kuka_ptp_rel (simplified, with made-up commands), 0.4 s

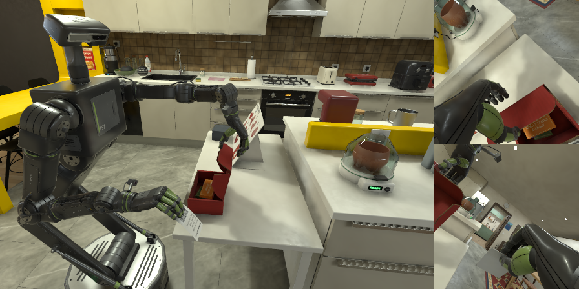R joints -21 6 11 130 24 -19 -13, 447 -271 904, 81 0 -58, 58 0 81, 0, tips 15 39 123, 21 51 125, 4 52 124, -12 53 122, -27 50 109. L joints 89 6 -76 56 70 -91 49, 586 9 984, -37 0 -93, -93 -1 37, 63, tips 15 -8 124, 21 -86 125, 4 -86 125, -13 -86 122, -27 -89 109. Torso joints 393. Base. Camera 606 -810 1394, -8 90 -43, 99 10 2

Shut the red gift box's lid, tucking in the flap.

R: PTP_REL {A1 0.04, A2 0.01, A3 0.00, A4 -0.05, A5 0.01, A6 -0.01, A7 0.01}
L: PTP_REL {A1 -0.04, A2 -4.81, A3 0.77, A4 -11.88, A5 2.74, A6 -1.95, A7 -6.69}
L: GRIP(62.4)
